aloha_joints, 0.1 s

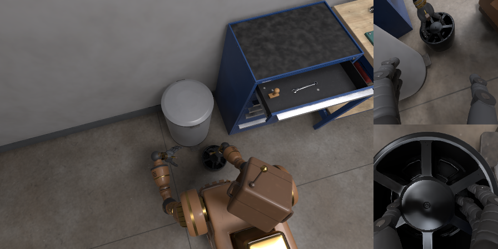R joints 19 -6 30 18 -52 -16, 445 -85 117, -4 34 -94, 99 12 0, 92, tips 0 -69 145, 23 64 145, 0 41 146, -23 53 147. L joints 5 19 87 -123 92 150, 477 227 372, 1 -61 -79, -86 40 -32, 126, tips 0 75 145, 23 -74 147, 0 -74 147, -23 -74 147. Torso joints 396. Camera 101 205 1975, 36 -7 -93, -27 -96 -3
[0.092, 0.332, 1.514, -2.153, 1.601, 2.610, 1.00, 0.000, 0.075, 0.145, 0.023, -0.074, 0.147, 0.000, -0.074, 0.147, -0.023, -0.074, 0.147, 0.336, -0.110, 0.524, 0.307, -0.912, -0.273, 0.73, 0.000, -0.069, 0.145, 0.023, 0.064, 0.145, 0.000, 0.041, 0.146, -0.023, 0.053, 0.147, 0.396]

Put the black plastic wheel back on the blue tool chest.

[0.092, 0.332, 1.514, -2.153, 1.601, 2.610, 1.00, 0.000, 0.076, 0.145, 0.023, -0.074, 0.147, 0.000, -0.074, 0.147, -0.023, -0.074, 0.147, 0.337, -0.111, 0.521, 0.306, -0.915, -0.282, 0.59, 0.000, -0.053, 0.146, 0.023, 0.055, 0.148, 0.000, 0.036, 0.146, -0.023, 0.047, 0.147, 0.396]
